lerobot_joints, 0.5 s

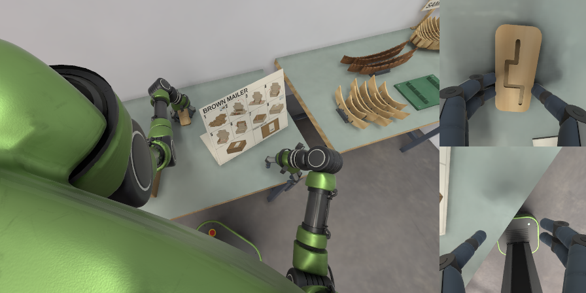R joints -20 1 112 37 -94 121, 440 -15 147, 2 2 -100, -3 -100 -2, 80, tips 0 -49 146, 12 48 146, -12 48 146. L joints 43 23 61 40 -82 91, 516 529 16, -1 1 -100, 74 -67 -1, 48, tips 0 35 145, 12 -31 146, -12 -30 146. Torso joints 699. Base. Camera 87 35 885, 39 25 -89, 53 -85 0
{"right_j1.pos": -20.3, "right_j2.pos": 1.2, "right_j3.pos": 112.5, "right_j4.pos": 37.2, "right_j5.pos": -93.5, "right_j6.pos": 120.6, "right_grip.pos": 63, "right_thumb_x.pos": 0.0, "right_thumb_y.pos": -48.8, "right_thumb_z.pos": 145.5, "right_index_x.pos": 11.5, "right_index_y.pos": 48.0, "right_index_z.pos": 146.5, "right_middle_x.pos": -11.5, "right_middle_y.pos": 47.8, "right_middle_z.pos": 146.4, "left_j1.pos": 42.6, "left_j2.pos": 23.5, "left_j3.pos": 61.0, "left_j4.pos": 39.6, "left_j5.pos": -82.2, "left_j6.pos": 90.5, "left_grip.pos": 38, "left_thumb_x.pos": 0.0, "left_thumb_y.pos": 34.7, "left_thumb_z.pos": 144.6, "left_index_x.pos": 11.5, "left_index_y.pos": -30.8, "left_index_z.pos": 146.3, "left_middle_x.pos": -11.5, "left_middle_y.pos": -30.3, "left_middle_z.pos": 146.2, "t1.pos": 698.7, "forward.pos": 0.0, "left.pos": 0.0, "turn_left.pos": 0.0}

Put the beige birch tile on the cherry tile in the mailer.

{"right_j1.pos": -20.2, "right_j2.pos": 1.2, "right_j3.pos": 112.6, "right_j4.pos": 37.2, "right_j5.pos": -93.6, "right_j6.pos": 120.6, "right_grip.pos": 64, "right_thumb_x.pos": 0.0, "right_thumb_y.pos": -48.8, "right_thumb_z.pos": 145.6, "right_index_x.pos": 11.5, "right_index_y.pos": 48.3, "right_index_z.pos": 146.4, "right_middle_x.pos": -11.5, "right_middle_y.pos": 47.8, "right_middle_z.pos": 146.2, "left_j1.pos": 42.5, "left_j2.pos": 22.1, "left_j3.pos": 71.9, "left_j4.pos": 38.9, "left_j5.pos": -89.6, "left_j6.pos": 96.8, "left_grip.pos": 26, "left_thumb_x.pos": 0.0, "left_thumb_y.pos": 1.9, "left_thumb_z.pos": 132.5, "left_index_x.pos": 11.5, "left_index_y.pos": -4.8, "left_index_z.pos": 138.2, "left_middle_x.pos": -11.5, "left_middle_y.pos": -4.3, "left_middle_z.pos": 138.2, "t1.pos": 698.7, "forward.pos": -0.2, "left.pos": 0.0, "turn_left.pos": 0.0}
